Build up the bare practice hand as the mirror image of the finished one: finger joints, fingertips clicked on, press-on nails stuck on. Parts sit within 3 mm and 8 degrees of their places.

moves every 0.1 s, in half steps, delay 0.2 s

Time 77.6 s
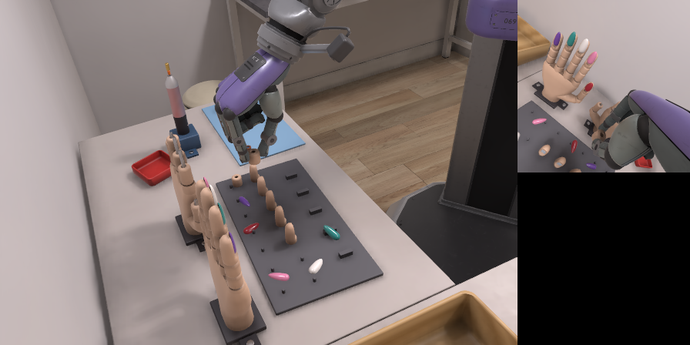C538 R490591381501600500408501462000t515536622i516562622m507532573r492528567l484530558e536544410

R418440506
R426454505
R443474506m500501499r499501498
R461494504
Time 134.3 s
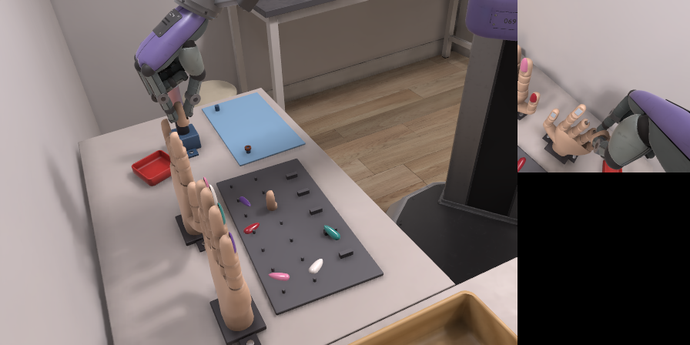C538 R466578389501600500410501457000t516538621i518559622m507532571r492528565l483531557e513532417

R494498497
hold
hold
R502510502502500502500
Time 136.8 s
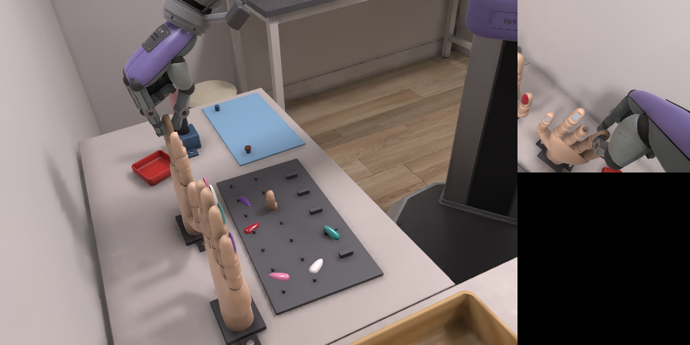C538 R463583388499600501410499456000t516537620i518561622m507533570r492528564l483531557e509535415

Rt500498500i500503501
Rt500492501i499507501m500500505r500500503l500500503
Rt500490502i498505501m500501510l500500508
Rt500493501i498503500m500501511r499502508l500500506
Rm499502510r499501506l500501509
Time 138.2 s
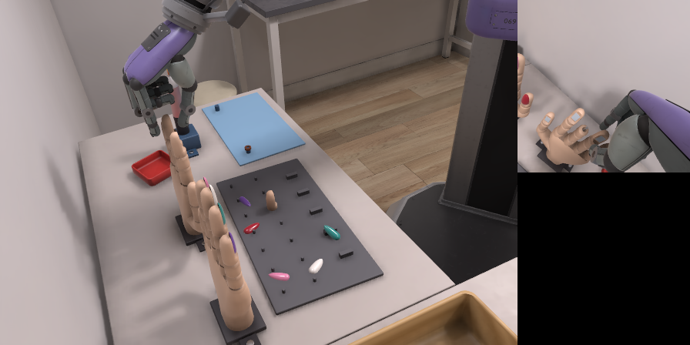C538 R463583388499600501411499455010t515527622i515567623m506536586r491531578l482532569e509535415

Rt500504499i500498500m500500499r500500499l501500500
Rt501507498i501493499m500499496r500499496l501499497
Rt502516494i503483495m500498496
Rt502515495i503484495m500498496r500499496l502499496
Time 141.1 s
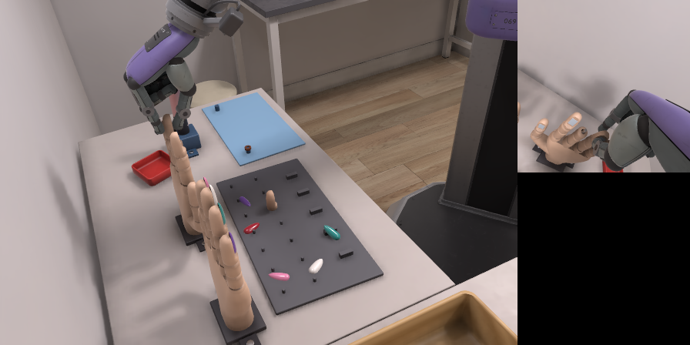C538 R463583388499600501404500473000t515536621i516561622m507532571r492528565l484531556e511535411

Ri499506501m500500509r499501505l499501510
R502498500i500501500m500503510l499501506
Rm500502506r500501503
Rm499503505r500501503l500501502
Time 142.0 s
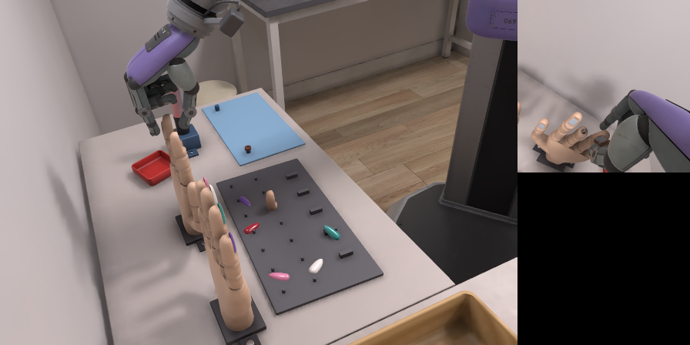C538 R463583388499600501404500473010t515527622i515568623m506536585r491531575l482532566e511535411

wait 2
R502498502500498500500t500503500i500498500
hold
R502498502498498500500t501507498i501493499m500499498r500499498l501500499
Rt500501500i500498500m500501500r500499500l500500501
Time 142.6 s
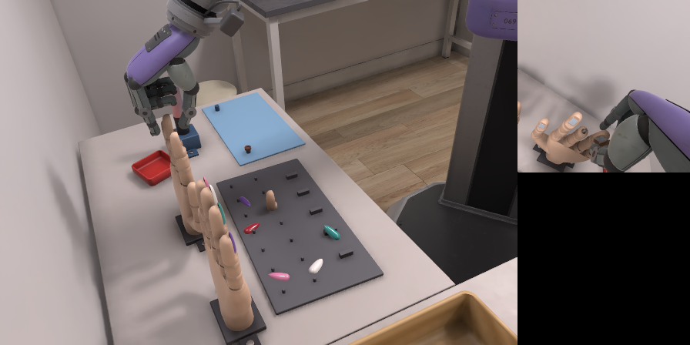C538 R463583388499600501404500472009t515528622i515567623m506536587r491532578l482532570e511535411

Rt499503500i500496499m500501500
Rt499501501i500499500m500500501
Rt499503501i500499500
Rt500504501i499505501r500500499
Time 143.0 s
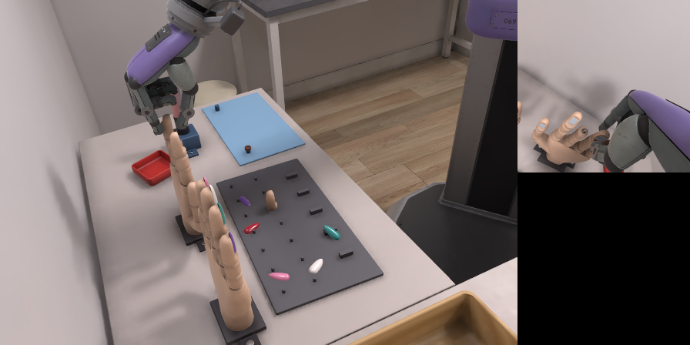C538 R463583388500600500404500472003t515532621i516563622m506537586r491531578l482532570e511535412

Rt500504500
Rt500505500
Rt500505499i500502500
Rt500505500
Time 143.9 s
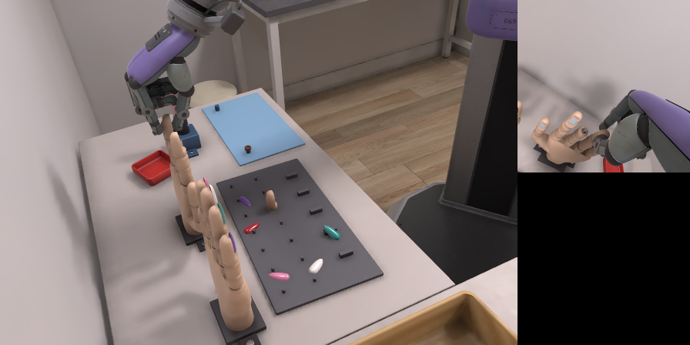C538 R464583388500600500404500472000t515539622i516563622m506536587r492531578l482532570e511535412

Rm500498496r500499496l502499496
Rm501498496r500499496l501499496
Rm501498496r500499496l501499496
Rt502518492m501499496r500499496l501500497
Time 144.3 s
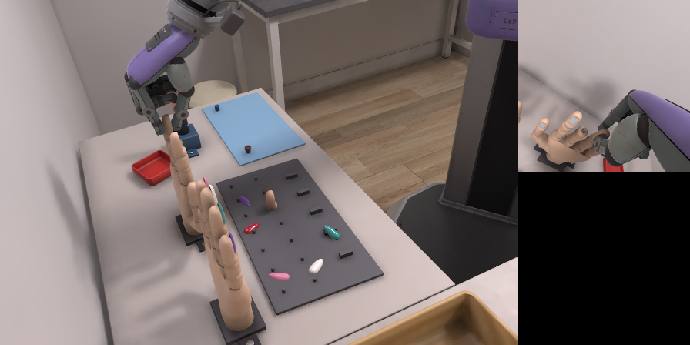C538 R463583388500600500404500472000t515540621i517561622m506535583r492530573l483531564e511536412

Rm500499496r500499496l501500497
Rm500499496r500499496
R502498500500498500500m500499496r500499496l500500498
R502498500500492500500m500499496r500500496l500501499
R500498500500488500500m500499496l500501499
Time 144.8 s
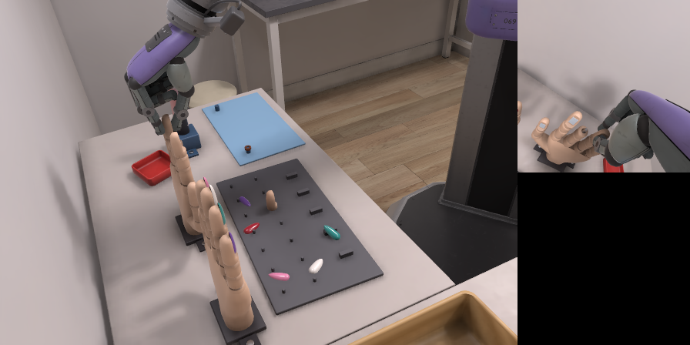C538 R463583388500600500404500471000t515540621i517561622m507534579r492528568l484530559e511535412

R500496500500484502500m500499496
R502496500502482502500m500499496r500501497
R502498500500482500500m500499496
R500498500500484500500
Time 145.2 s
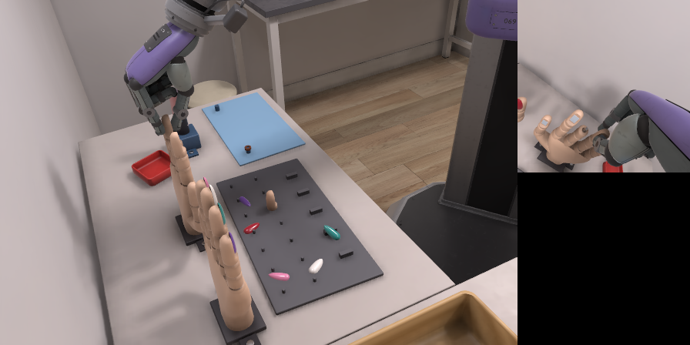C538 R463583388499600501407499463000t516540621i517561622m507533574r492528565l483531557e510536413

R500500500m500500497
R502502500500496500500
R502500500
R500496500t502513495i501488497
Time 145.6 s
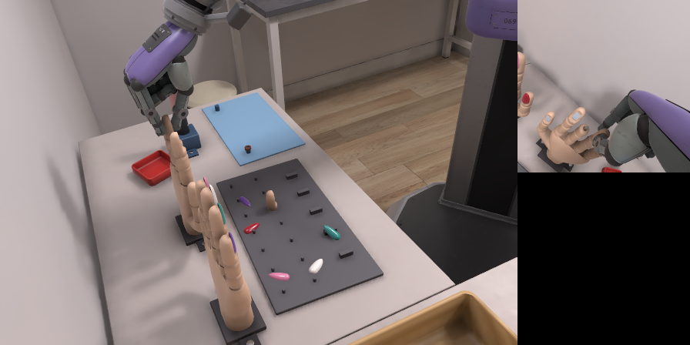C538 R463583388499600501411499455000t516540621i517561622m507532570r492529564l483531557e509536415

Rt500504499i500496499r500500499
Rt500499500i501500500m500500501r500500501l500500501
Ri501501500r499500500l499500500
Rt500500499i500501500r500500499l501500500
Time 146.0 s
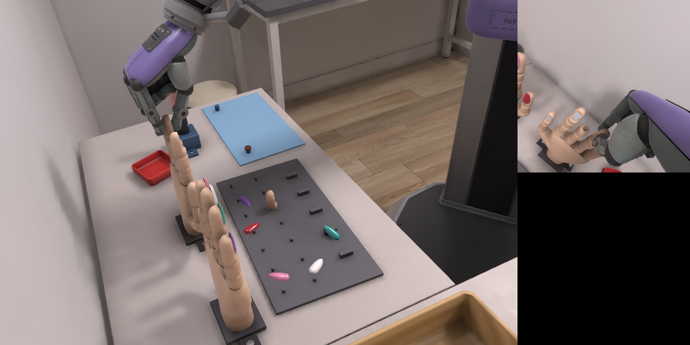C538 R463583388499600501411500454000t516539622i516562622m507532570r493529564l483531557e509535415

Rt500500499r500500499l501500500
Rt500498500i499503501l501500500
Rt500491500i499507501m500500503r500500503l500499504
Rt500489500m500499507r500499505l499500508
Rt500492500m500502510r499501509l500500506
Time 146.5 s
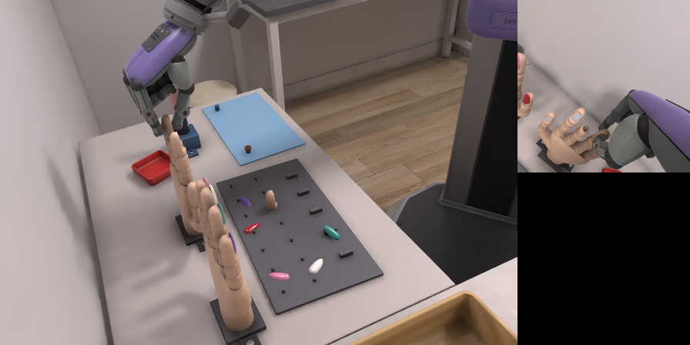C538 R463583387499600501411500455000t515536622i516565623m507532571r493529565l483531556e509535415

Ri499500500m500502506l500502509
Ri500498500m500501504
Rm500501503r500501503l500501505
Ri500499500r500501502
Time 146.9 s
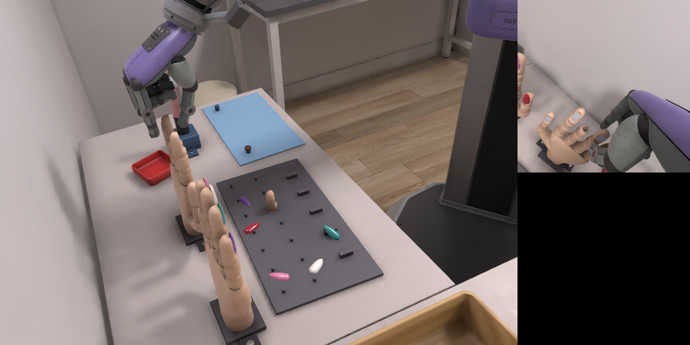C538 R463583388499600501411500455009t515527622i515569623m507534580r492529574l483531565e509535415

Rm499503506r500501502l500501502
Rl500501502
Rl500501502
hold
R502490502
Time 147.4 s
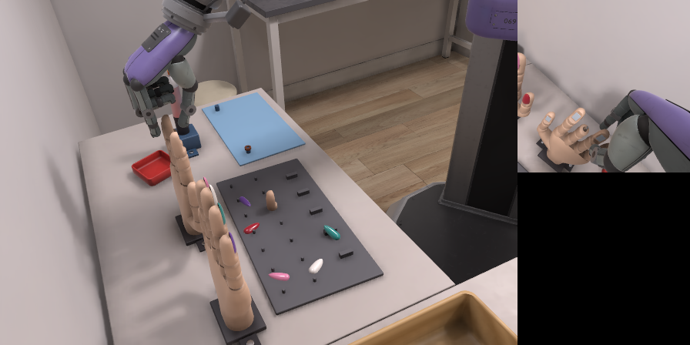C538 R463583388499600501411500455010t515527622i515568623m506536586r492531578l482532569e509535415

R502472502l500500501
R506452503500502500500
R512432504500504500500
R525430506500504500500
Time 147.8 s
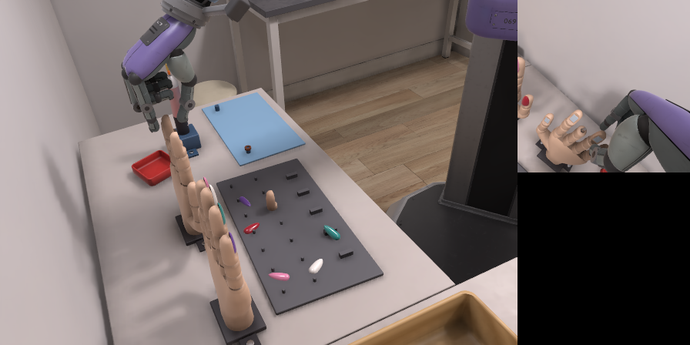C538 R463580388499600501411499455010t515527622i515568623m506536587r492531578l482532570e509534415

R539444510500504500500
R555474512500504500500
R569506514500504500500
R577540516500506500500
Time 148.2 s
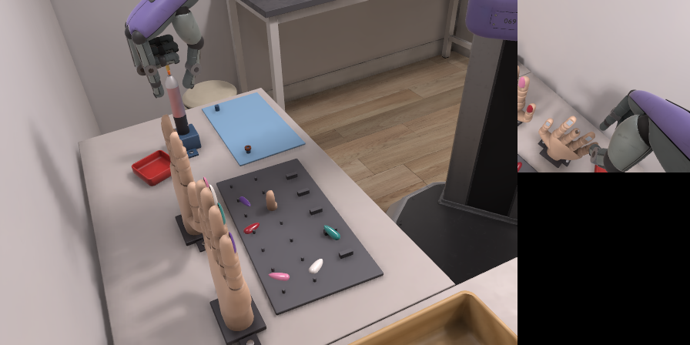C538 R469568389499600501410499457010t515527622i515568623m506536587r492531578l482532570e513523416

R579568516500506500500
R573588511498506498500
R562600505498506498500
R548606501500506498500
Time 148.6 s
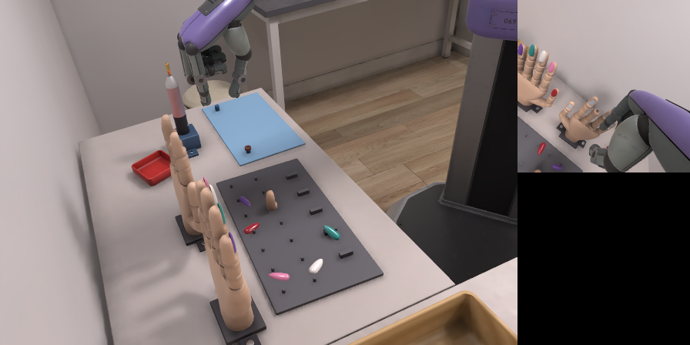C538 R484578392499600501408499461010t515527622i515568623m506536587r492531578l482532570e528529419

R541612498500506500500
R529608496500506500500
R519600497500506500500
R511580496500506498500
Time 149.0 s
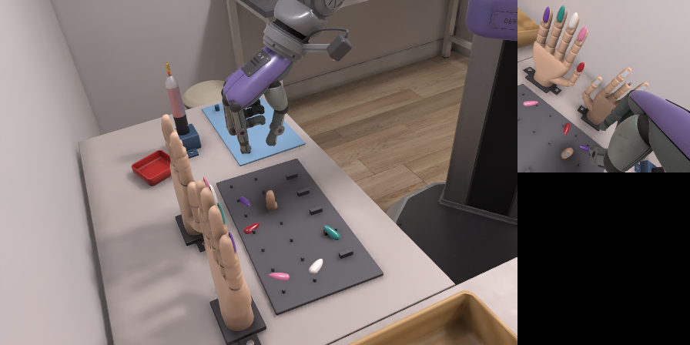C538 R494600392499600500406499465010t515527622i515568623m506536587r492531578l482532570e539547419

R505558497
R502534498
R500514500
hold
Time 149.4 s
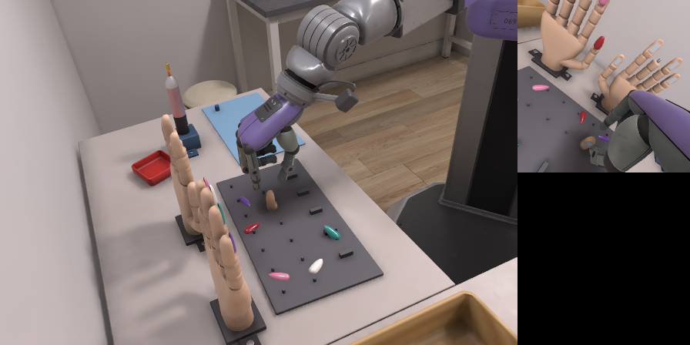C538 R496615391500600500405500468010t515527622i515568623m506536587r492531578l482532570e541562418

hold
hold
R502506502498504500500
R502516502t500501501i500498500
R500528502500504502500t500501500i500497500
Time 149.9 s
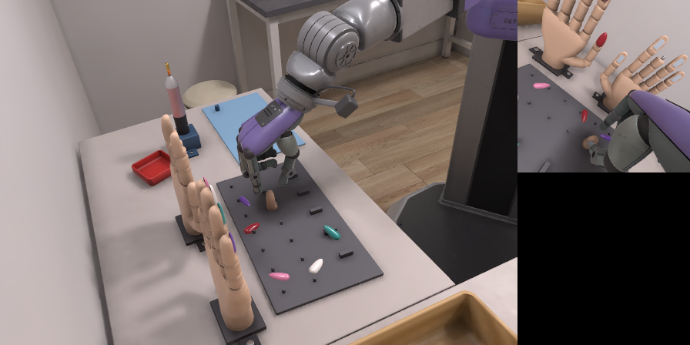C538 R496617391500600500405500468010t515527622i515568623m506536587r492531578l482532570e541563417

R500532500t500506499i501492499m500499498r500500498l501500499
R500526500t500503500i501497500m501500500r499500500l500500501
R500518502t500504500i501496499
R500508502t500503500i501495499m500501501
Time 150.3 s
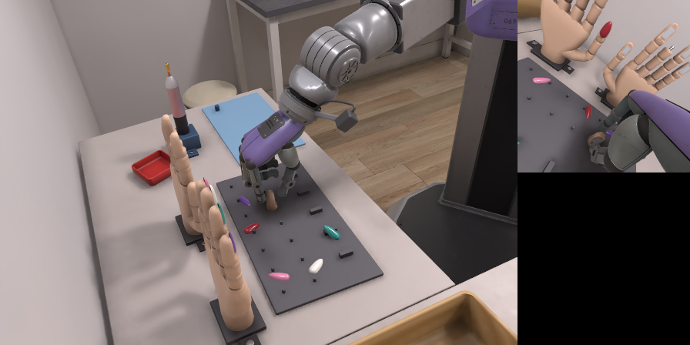C538 R496622391499600500404499470005t515530622i516563622m506536586r492531577l482532570e542568417

Rt500504500i500497499
Rt500504500i499507501
Rt500504500
Rt500504500i499508501
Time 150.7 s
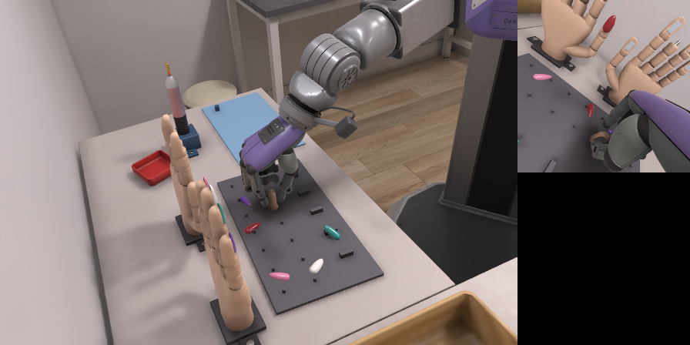C538 R496624391499600500404499470000t515534622i516560622m506537587r491531578l481532571e542570417

Rt500504500
Rt500504500
Rt500502499i500497500m500499500l501500500
Rt500508496i501490498m500498497r501499497l501500498
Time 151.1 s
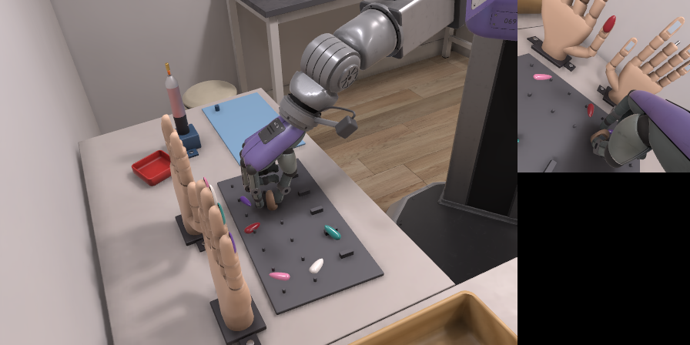C538 R496624391499600500404499470000t515538622i515569623m506537587r491531578l481532571e542570417

Rt501514493i502483496m500498496r501499496l502499496
Rt501515493i502484496m500498496r501499496
Ri502487497m500498496r500499496l502500496
Rm501498496r500499496l502500496
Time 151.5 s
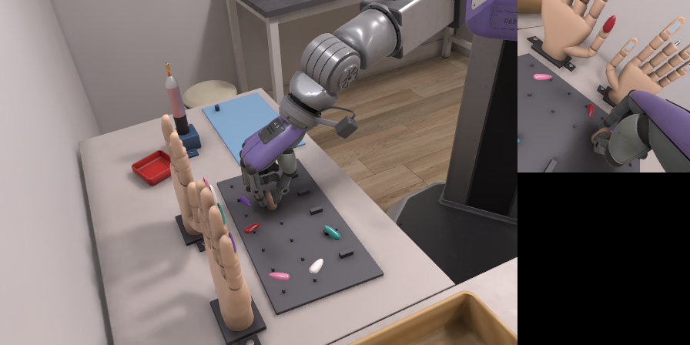C538 R496624391499600500404499470000t516541620i516563622m506536585r492530576l482531568e542570417

Rm501498496r500499496
Rm500498496r500499496l501499496
Ri502487496m500499496r500499496l500499496
hold
R502490502t502514494m500499496r500499496l500500497
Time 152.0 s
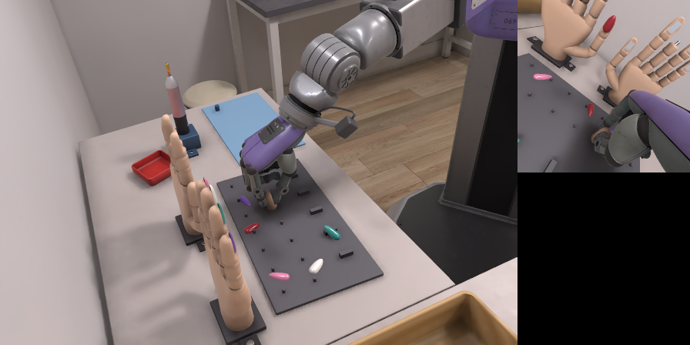C538 R496624391499600500404499470000t516541620i516563622m506534581r492529571l484531562e542570417

R502474502i502487497m500499496r500499496
R498450502500498500500
R494426501500494498500m500499496r500500497l500501499
R486406500500492498500i502486496m500499496
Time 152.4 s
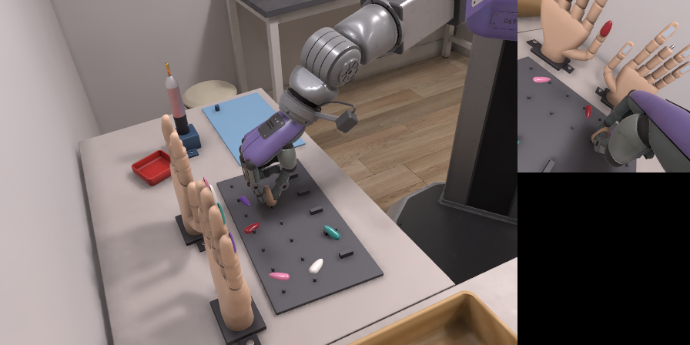C538 R496621391499600500405499470000t516541620i516563622m506533577r492528567l483530558e542568417

R474396498500492500500
R459392492498492500500m501499496r500501498
R446394486498492500500
R434402482500492500500
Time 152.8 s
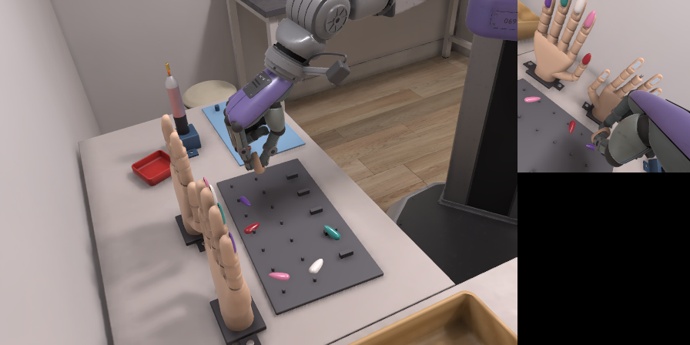C538 R492602391500600500406500465000t516541620i516563622m507533573r492528565l483531557e538553418

R426412479500492500500
R423424476500494500500
R427438477500494500500
R438458481
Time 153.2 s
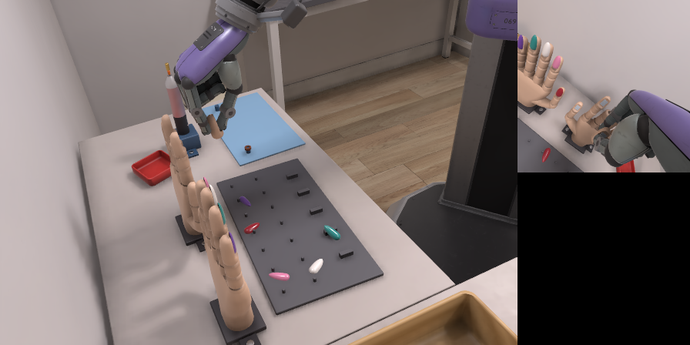C538 R478582386500600500408500460000t516541620i516563622m507532571r492529564l483531557e525536415

R456482485500496500500
R475496492
R490498497
hold
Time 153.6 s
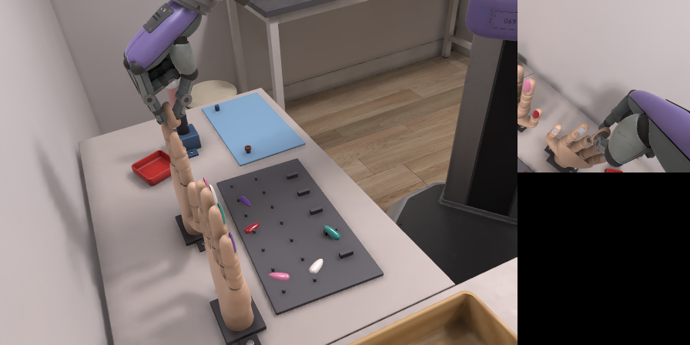C538 R466576382501600500410501457000t516541620i516563622m507532571r492529564l483531557e512529410

hold
hold
R506510503495500507500
R508520503492500513500
R508524503492500511500
